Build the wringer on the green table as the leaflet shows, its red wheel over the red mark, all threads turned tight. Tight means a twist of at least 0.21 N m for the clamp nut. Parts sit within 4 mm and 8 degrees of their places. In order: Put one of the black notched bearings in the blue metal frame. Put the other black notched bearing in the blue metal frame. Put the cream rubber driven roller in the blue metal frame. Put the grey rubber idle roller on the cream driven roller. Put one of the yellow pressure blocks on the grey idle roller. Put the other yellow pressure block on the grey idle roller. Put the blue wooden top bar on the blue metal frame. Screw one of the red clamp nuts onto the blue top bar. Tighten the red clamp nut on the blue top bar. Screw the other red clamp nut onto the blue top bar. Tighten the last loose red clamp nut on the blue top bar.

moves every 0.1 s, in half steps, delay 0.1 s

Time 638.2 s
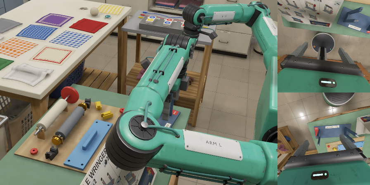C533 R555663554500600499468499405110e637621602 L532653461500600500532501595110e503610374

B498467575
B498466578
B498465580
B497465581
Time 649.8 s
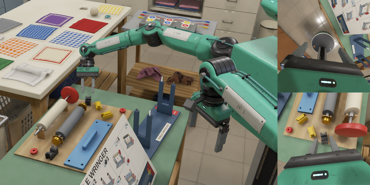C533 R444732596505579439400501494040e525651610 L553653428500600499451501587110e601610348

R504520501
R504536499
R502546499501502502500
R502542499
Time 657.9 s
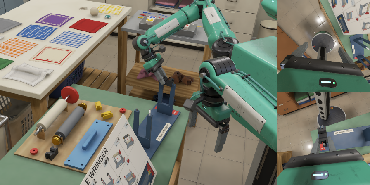C533 R540700578556579474456500410027e586625636 L553653428500600499451501587110e601610348

hold
R502506500
R502522500
R502540500
R502556500
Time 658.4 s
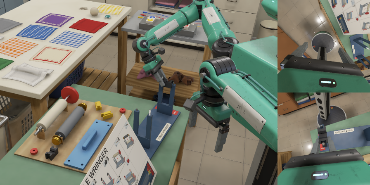C533 R539704578556579473456500410027e584625636 L553653428500600499451501587110e601610348

R502566499e469514499
R502570500e466518498
R502566500
R502560500
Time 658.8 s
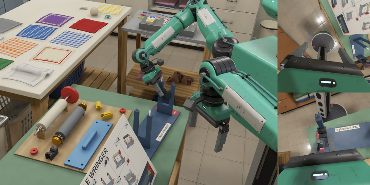C533 R540719578556578473457500410027e578628635 L553653428500600499451501587110e601610348

R500546500
R502530500
R502518500
R502510499
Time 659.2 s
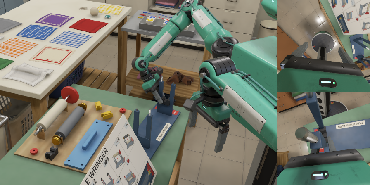C533 R540728579556579473456500410027e572629635 L553653428500600499451501587110e601610348

R502506499
hold
R502502499500500500513
hold
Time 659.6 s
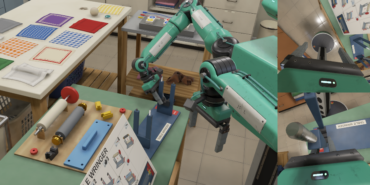C533 R540729579556579473456500410028e571629634 L553653428500600499451501587110e601610348

hold
R502496500
hold
hold
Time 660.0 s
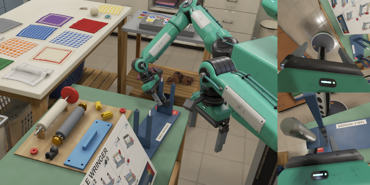C533 R539730579556579473457501410040e570630634 L553653428500600499451501587110e601610348

hold
R502480499
R502458499
R502424499e545490509
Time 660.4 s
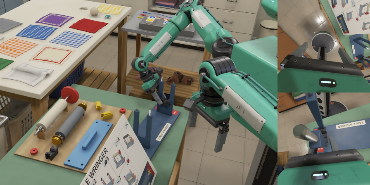C533 R539727578556579473457500410040e571629634 L553653428500600499451501587110e601610348

R504394499e556488507
R504376499e556486506
R501372496500502500500e549488504
R487382486500506500500e524496502
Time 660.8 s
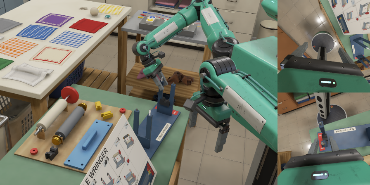C533 R539704578555579474456500410040e583626636 L553653428500600499451501587110e601610348

R469402476502512500500
R443436457502520500500
R422474442504528499500
R406506430504534501500
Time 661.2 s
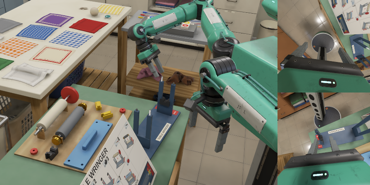C533 R529687571551580469446502416040e583626636 L553653428500600499451501587110e601610348

R399528424505538503500
R397538423505538503500
R397542425505538503500
R395542425505540503500
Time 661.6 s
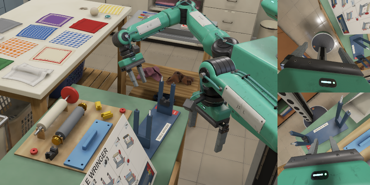C533 R507693555540582460425504434040e562631632 L553653428500600499451501587110e601610348

R395542425505540503500
R395540425507538506500
R394540427507538506500
R394542427505538503500
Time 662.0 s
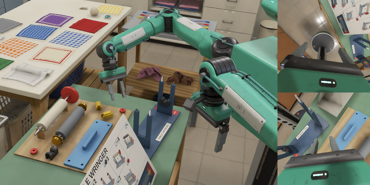C533 R483702539526585454409506458040e543639624 L553653428500600499451501587110e601610348

R394542427505538503500e418534439
R394542429507538506500e424530434
R394540429507540506500e427532429
R394542429507540506500e430534423
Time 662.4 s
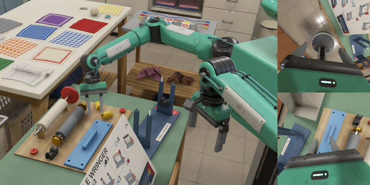C533 R460712523512587453401505486040e526647611 L553653428500600499451501587110e601610348

R394540429507538506500e430526415
R394540429507538504500e433528405
R395538431507538506500e441528403
R403538435507536506500e447528398
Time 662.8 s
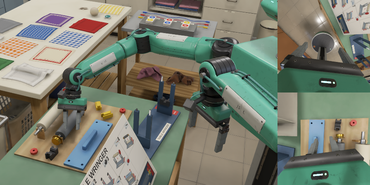C533 R436722508497590456401504515040e511653593 L553653428500600499451501587110e601610348

R413534444505532503500e454522400
R436534458503524503500
R461532474503516505500
R482522489
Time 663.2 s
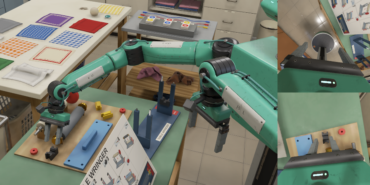C533 R420730497487591460406502535040e501658573 L553653428500600499451501587110e601610348

R496512499501502502500
R502504500
R502500499
hold
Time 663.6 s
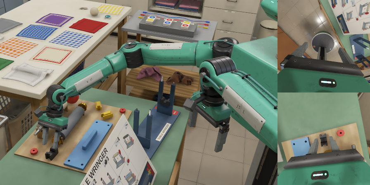C533 R418733496485591461407500537040e500660570 L553653428500600499451501587110e601610348

hold
hold
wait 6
R504506499
R507520498
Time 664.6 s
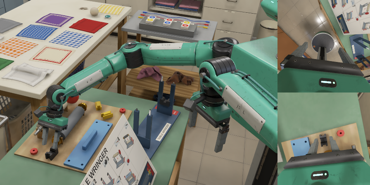C533 R418733496485591461407500537040e500660570 L553653428500600499451501587110e601610348

R507536498
R507546498
R505542497
R504530499
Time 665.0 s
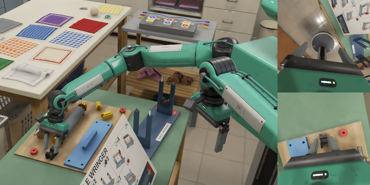C533 R419741496485591461407500537040e501663568 L553653428500600499451501587110e601610348

R502516499
R502506499
hold
hold
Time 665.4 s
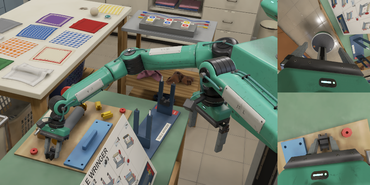C533 R419746495485591461407500537040e501666566 L553653428500600499451501587110e601610348

R502496500500500500460
hold
hold
hold
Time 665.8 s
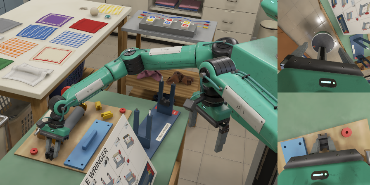C533 R419746495485591461407500537027e501666566 L553653428500600499451501587110e601610348

R504494499
R504480499
R502462500
R502436500
R504416499
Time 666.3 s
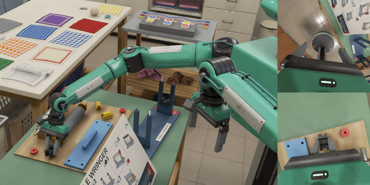C533 R419741495485591461407500537027e501664568 L553653428500600499451501587110e601610348

R504422499
R504442501
R502468499
hold
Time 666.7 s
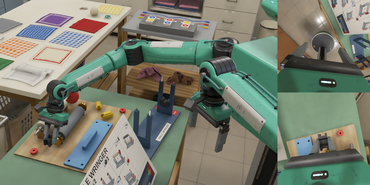C533 R419726495485591461407500537027e501658572 L553653428500600499451501587110e601610348

hold
hold
R509502488500496502500
R517508471500490502500
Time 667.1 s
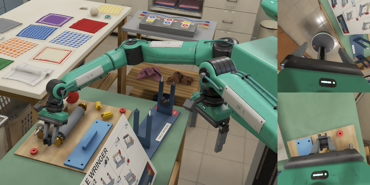C533 R419726495485591461407500536027e501657572 L553653428500600499451501587110e601610348

R528518445500478500500
R536526422500468500500
R544534406500462500500
R547536400500460500500
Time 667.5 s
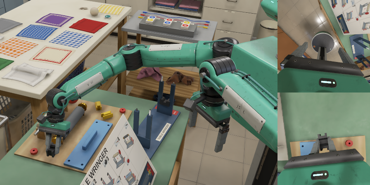C533 R425731482492591459402500518027e499660565 L553653428500600499451501587110e601610348

R546534404500462500500
R544532414500466500500
R531536440500476500500
R520542462500484500500
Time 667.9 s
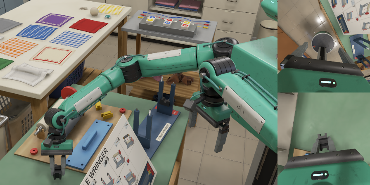C533 R434740462504591459400501491027e497666550 L553653428500600499451501587110e601610348

R511538482500492502500
R505526495
R502514500
R502508500
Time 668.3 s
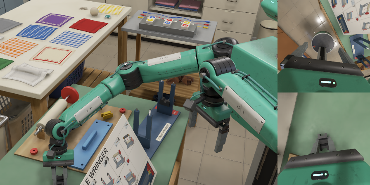C533 R436748458506591459401500486027e498671543 L553653428500600499451501587110e601610348

hold
R504500501500500500515
hold
hold
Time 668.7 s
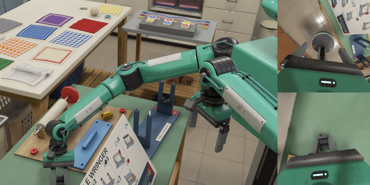C533 R436748458506591459401500486040e498671542 L553653428500600499451501587110e601610348

hold
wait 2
R503498505494500499500
R502498509488500497500
R501496515482500498500
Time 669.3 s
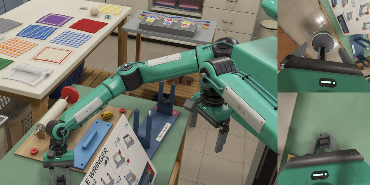C533 R436748459507589456401500486042e498672543 L553653428500600499451501587110e601610348

R500496518476500496500
R498496516478500497500
R500494510484500498500
R501496506490500500500
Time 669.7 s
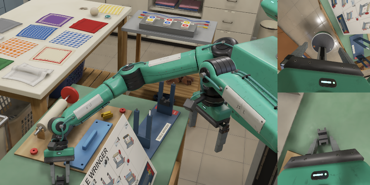C533 R435748462509581442401500485042e500676549 L553653428500600499451501587110e601610348

R503496503
hold
R502496500
hold
R502496499500500500460
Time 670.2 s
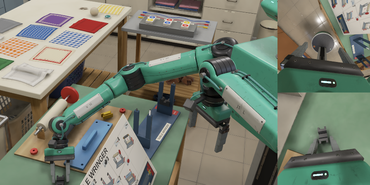C533 R435748463509579440401500486042e501677551 L553653428500600499451501587110e601610348

R502496499500500500460
R502498500500500500468
hold
R504488501
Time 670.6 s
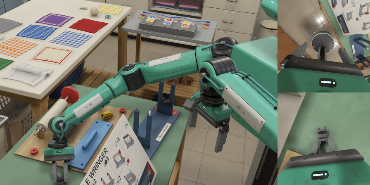C533 R435748463509579440401500485027e501677551 L553653428500600499451501587110e601610348

R504474501e495484503
R502448500
R502422499
R504418501
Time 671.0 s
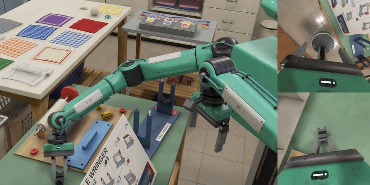C533 R435740463509579440401500486027e500674553 L553653428500600499451501587110e601610348

R504432499
R502456499
R502480499
hold
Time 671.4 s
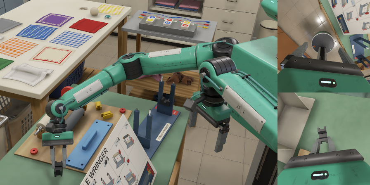C533 R435728462509579440401500485027e499667557 L553653428500600499451501587110e601610348

hold
hold
R512490511500496500500
R522482526500492500500
R540472549500484500500
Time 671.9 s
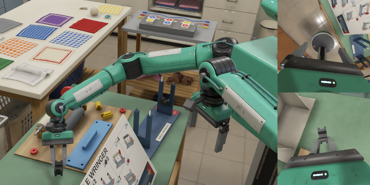C533 R436727463510579440401501484027e499667558 L553653428500600499451501587110e601610348

R555462569500476500500
R564454584498470500500
R571450587498466500500
R577448589500464498500
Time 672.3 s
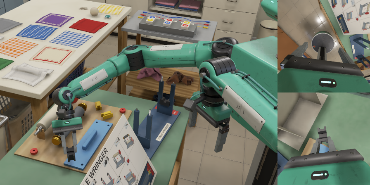C533 R446720477519579442405500469027e503664574 L553653428500600499451501587110e601610348

R580448584500464498500e528466569
R586450577500466498500
R594448572500464498500
R600448564500464500500
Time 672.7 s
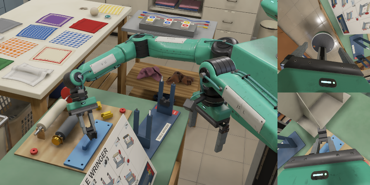C533 R463709496533579449416500446027e510657591 L553653428500600499451501587110e601610348

R602448556500466500500
R607448549500466498500
R609448543500464498500
R604452536500466498500
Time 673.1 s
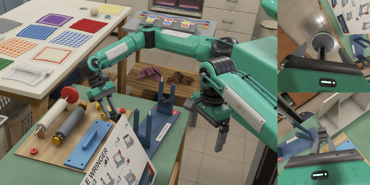C533 R485698509545579459433500426027e519651604 L553653428500600499451501587110e601610348

R597458532500470498500
R580474526500476498500
R561492519500482498500
R538514511500488498500
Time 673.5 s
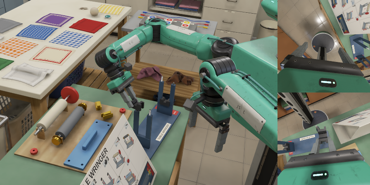C533 R505690516553579470450500413027e526647611 L553653428500600499451501587110e601610348

R519530505500494500500
R508526500500498500500
R504512499
R502502500
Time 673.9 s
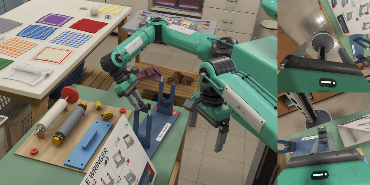C533 R510695518555579473456501410027e527647612 L553653428500600499451501587110e601610348

hold
R502498499
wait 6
R504500499
R504504499
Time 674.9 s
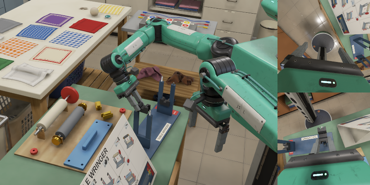C533 R510696518555579473456501410027e527647612 L553653428500600499451501587110e601610348

R504506499498498500500
R502508499
R502508499
R502508499
